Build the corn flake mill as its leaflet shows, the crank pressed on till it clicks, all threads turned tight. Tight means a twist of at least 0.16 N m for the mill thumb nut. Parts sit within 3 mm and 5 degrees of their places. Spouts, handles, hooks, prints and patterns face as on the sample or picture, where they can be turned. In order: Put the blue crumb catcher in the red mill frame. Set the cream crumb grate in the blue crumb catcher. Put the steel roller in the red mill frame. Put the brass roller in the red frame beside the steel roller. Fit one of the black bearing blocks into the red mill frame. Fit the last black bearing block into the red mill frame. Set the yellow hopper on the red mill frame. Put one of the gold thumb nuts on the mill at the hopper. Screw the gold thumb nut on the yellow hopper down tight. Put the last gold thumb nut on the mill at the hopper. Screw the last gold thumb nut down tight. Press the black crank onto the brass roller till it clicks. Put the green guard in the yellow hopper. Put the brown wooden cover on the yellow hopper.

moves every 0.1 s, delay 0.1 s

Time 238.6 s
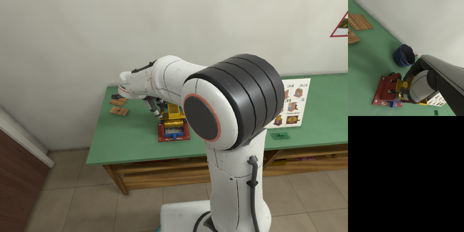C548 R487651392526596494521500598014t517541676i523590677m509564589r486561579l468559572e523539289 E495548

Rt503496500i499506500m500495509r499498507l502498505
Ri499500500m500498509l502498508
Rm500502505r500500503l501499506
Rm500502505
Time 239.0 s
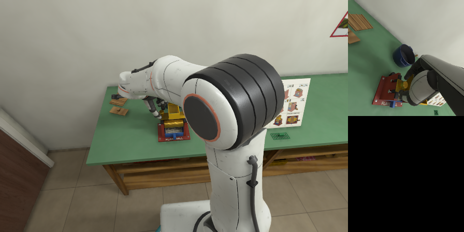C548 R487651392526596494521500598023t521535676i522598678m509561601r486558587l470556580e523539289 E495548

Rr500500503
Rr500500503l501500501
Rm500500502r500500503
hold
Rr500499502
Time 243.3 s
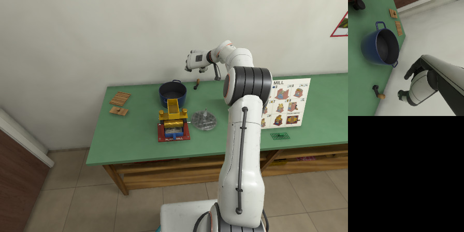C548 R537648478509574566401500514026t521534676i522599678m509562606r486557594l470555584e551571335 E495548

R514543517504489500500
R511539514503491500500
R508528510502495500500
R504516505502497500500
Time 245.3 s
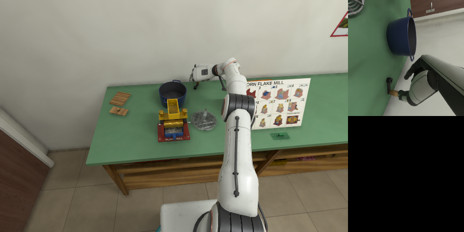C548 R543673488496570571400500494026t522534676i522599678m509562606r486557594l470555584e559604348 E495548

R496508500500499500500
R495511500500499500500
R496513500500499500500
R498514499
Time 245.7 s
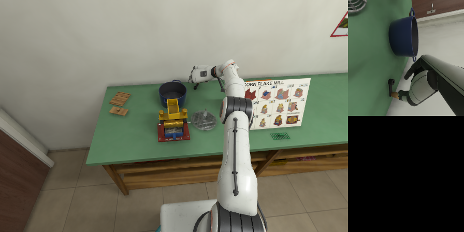C548 R542676488495570571400500493026t521534676i522599678m509562606r486557594l470555584e558608349 E495548

R499514499
R500513499
R500514499
R500512499
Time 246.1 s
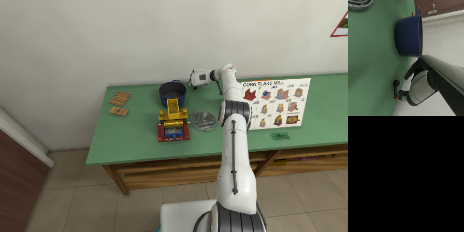C548 R541684488494571571400500492026t522534676i522599678m509562606r486557594l470555584e558614350 E495548

R500510498t500503500i500499500
R500506499t500508500i500493500
R500503499t500512500i500490500
Rt500511500i500490500
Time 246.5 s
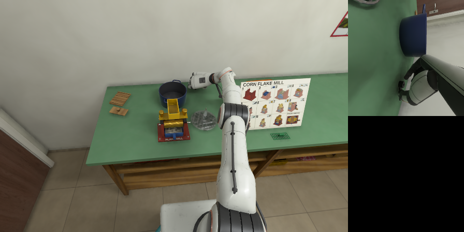C548 R541688488494571571400500492019t522539676i522595678m509562606r486557594l470555584e558617350 E495548

Rt500510500i501489500
Rt500500499i500498500
Rt501506498i501493498m500500497r500500498l500501498
Rt501515495i502486495m500499495r500500496l501500496
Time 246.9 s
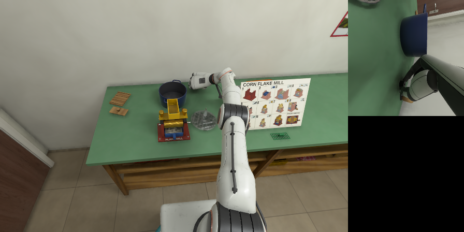C548 R541688488494570571400500492007t522546677i522587678m509562606r486557594l470555584e558616350 E495548

Rt502520494i503483494r500500496l501501496
Rm500500495r500500496l501501496
Rt502519494i502482494m500500495r500500496l501501496
Rr500500496
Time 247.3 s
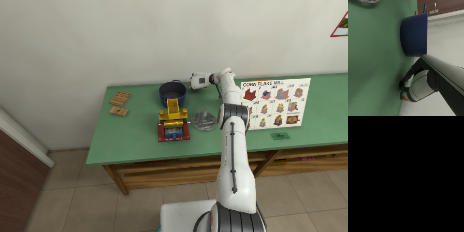C548 R541688488494571571400500492004t521548676i523585677m509562600r486557589l470556580e558616350 E495548

Rm500500496r500501496l500501497
Rt503520494m500500496r499501496l500500497
Rm500500496r499501496l500501497
Rm500500496l500501497
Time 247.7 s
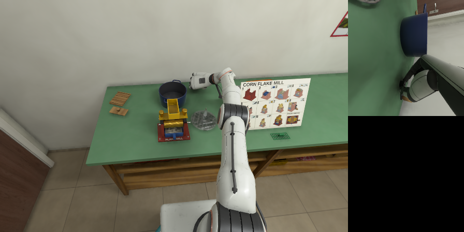C548 R541688488494571571400500492005t521548676i522585677m509562595r486557584l470557576e558616350 E495548

Rm500501496r500502498
Rr500502498l500501499
R500496498
R500493498m500501499r499502499
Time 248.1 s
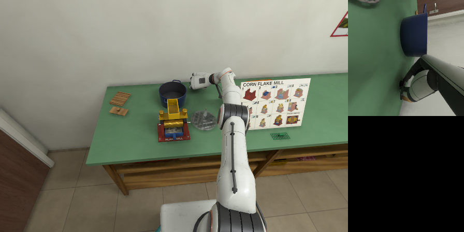C548 R541688488494571571400500492005t521548676i522586677m510563590r486559580l469559573e558616350 E495548

R500486498
R499480497
R499471492498501500500
R499465486496502501500
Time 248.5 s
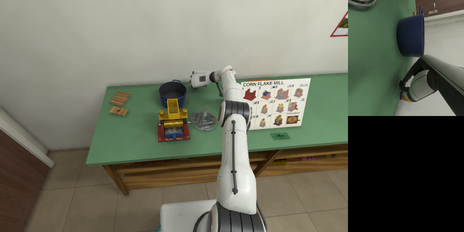C548 R541683488494570571400500492005t522548676i522585677m510564589r485560580l469559573e558611350 E495548

R498458480494504502500
R498456474493505503500
R498454470492506503500
R498456468490507503500
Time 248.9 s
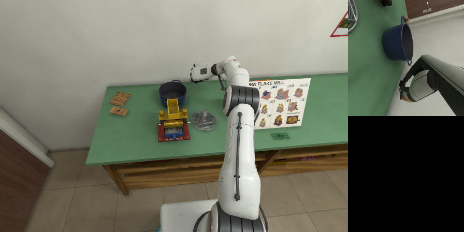C548 R541664478497576565400496499005t522548676i522585677m510564589r485561580l469559573e557583341 E495548

R498458467489507504500
R498460465489507505500
R498463462489508505500
R498466460488509506500
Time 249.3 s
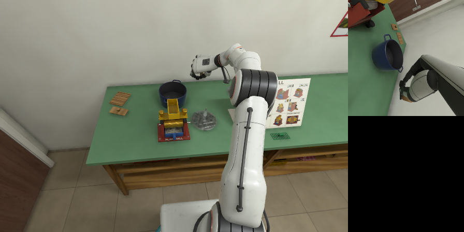C548 R540649465498583555401492510005t522548676i522585677m510564589r485561580l469559573e555569333 E495548

R499471458487510507500
R500478457487510508500
R499485457487510510500
R499490458487510510500
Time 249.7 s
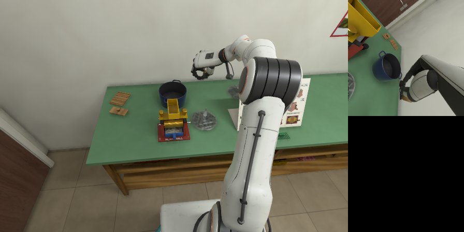C548 R540637447497591541405485526005t522548676i522585677m510564589r485561580l469559573e554554319 E495548

R499494460488511510500
R500497462488511511500
R500499464489510512500
R500500466490510512500
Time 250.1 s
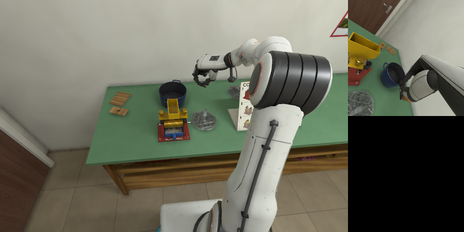C548 R539635429488596527413476544005t522548676i522585677m510564589r485561580l469559573e553546308 E495548

R500500467490511512500
R500500470490510512500
R501500473491510513500
R501501475493510513500
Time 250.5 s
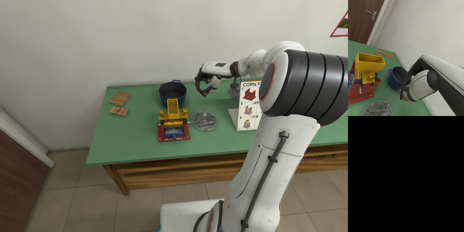C548 R538635415474595517427469561005t522548676i522585677m510564589r485561580l469559573e553541299 E495548

R501503476494510514500
R500506477494510514500
R500510479494510514500
R500514481495511514500
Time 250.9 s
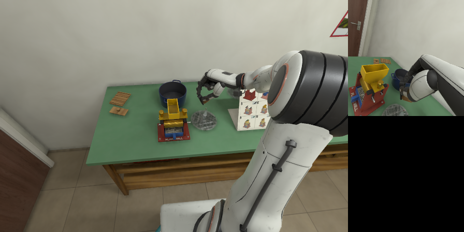C548 R538636404456589513445462574005t522548676i522585677m510564589r485561580l469559573e554539293 E495548

R500521482496511514500
R500526483497510514500
R500532484498510514500
R500537485498510514500
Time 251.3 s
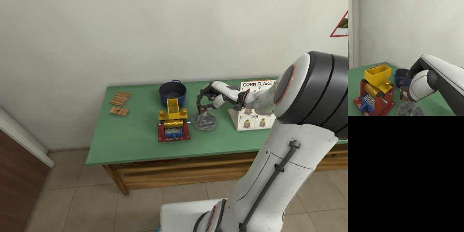C548 R537646396439577518470456585005t522548676i522585677m510564589r485561580l469559573e558541296 E495548

R498539487499509513500
R496539489500508511500
R495534491500506508500
R495527494499503505500
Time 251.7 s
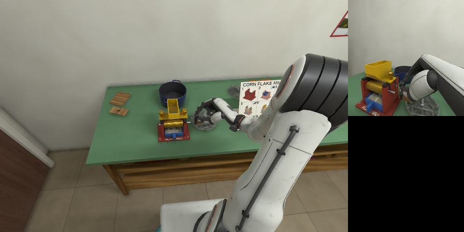C548 R536660392429566525488454588005t522548676i522585677m510564589r485561580l469559573e564547305 E495548

R495517497499501502500
R496509498
R498503499
R499501499
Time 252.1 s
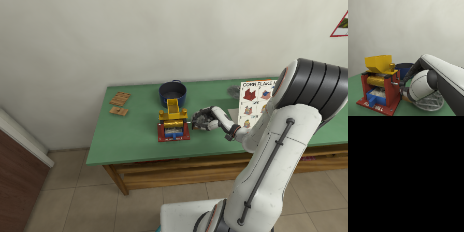C548 R534669390427563527493454588005t522548676i522585677m510564589r485561580l469559573e568552311 E495548

hold
hold
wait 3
R499499499500500499500
R498499499
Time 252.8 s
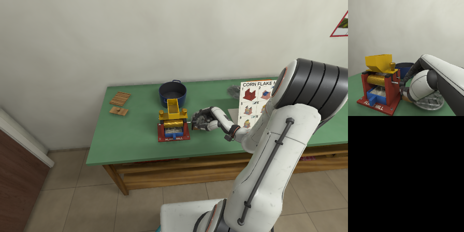C548 R533669390427563526492454589005t522548676i522585677m510564589r485561580l469559573e567552311 E495548

R497499499499501499500
R496500499
R495499499
R495499499
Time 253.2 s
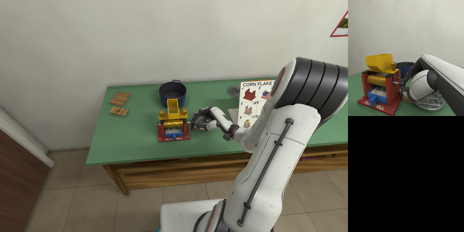C548 R532669390428564526493455589005t522548676i522585677m510564589r485561580l469559573e566551311 E495548

R495499498
R494499498
R494499499
R494499499
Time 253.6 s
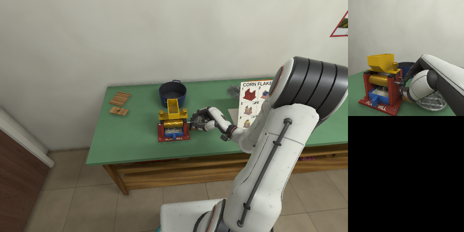C548 R530669390428564526493455589005t522548676i522585677m510564589r485561580l469559573e565551311 E495548

R495499499
R495499499
R495499499
R496500499
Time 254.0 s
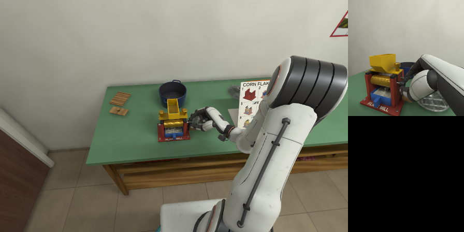C548 R528669390428564526493455589005t522548676i522585677m510564589r485561580l469559573e564550311 E495548

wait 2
Rt503515496i502487496
R499500499t501505499i501496499
Rt500499500i500501500
Rt500499500i500501500
Rt500498500i499501500
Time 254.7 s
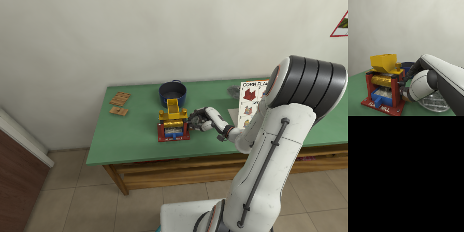C548 R527669390428564527493455589008t521546676i522588678m510564589r485561580l469559573e563550311 E495548

Rt500498500i499502500
Rt500493500i499506500m500499502r500499502l500499502
Rt500491500i499510500m500500503r500498506l501498505
Ri500507500m499498510r500499505l500498504
Rm499499506r500498509l501498507
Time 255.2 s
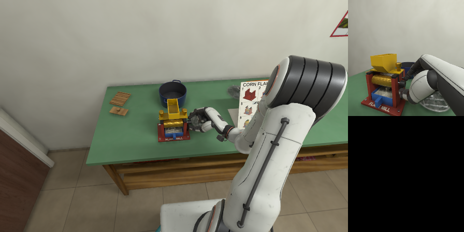C548 R527669390428564526493455589021t521538676i521597678m509563593r486559585l469557577e563550311 E495548

Rm499499510l501499506
Rt501499500m500500507r500499507l501499506
Rm500500507r500500503
Rr500500502
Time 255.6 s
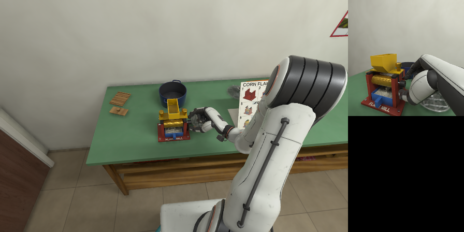C548 R527669390428564526493455589022t521536676i522598678m509561603r486557593l469556583e563550311 E495548

hold
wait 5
R501499500
R504498500
R507494500
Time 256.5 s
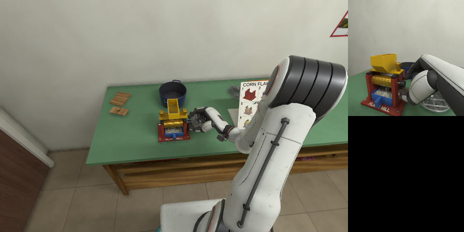C548 R527669390428564526493455589022t522536676i522598678m509561605r486557594l469556584e563550311 E495548

R510488500
R512480501
R514472501500501499500t500498500i500501500
R516464501499503498500
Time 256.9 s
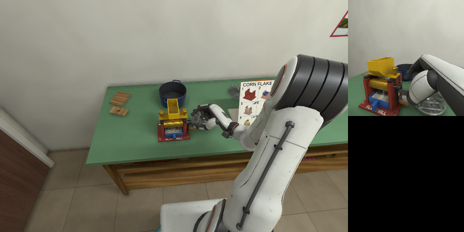C548 R532663390428564527493455589022t522536676i522598678m509561605r486557594l469556584e563548307 E495548

R517458501499505498500
R520453502499507497500m500500501
R521452502498509496500
R524451502498510495500
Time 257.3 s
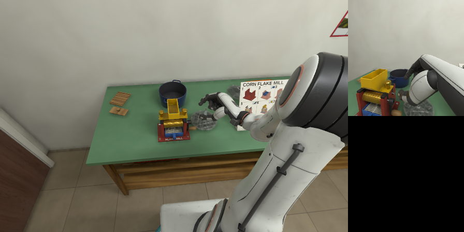C548 R540645392433567532499457590024t521534676i522599678m509561605r486557594l469556584e557539291 E495548

R525452503497511495500
R527453504497512495500
R529456503497512494500
R533459504496513494500
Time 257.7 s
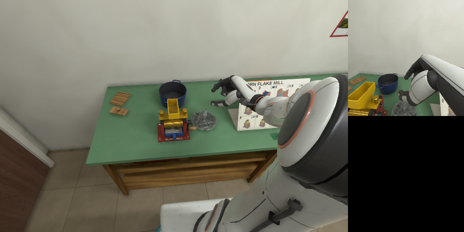C548 R554622394446574540514461591024t522534676i522599678m509561606r486557594l469556584e543533266 E495548

R535464504495515494500
R538471504495516494500
R539479503494516493500
R541486503493517493500
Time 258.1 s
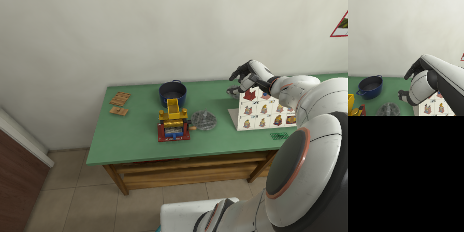C548 R571610396462581544532467589024t522534676i522599678m509561606r486557594l469556584e537533257 E495548

R542492502493517494500
R542497501493517495500
R541500500492517495500
R537500500493516495500
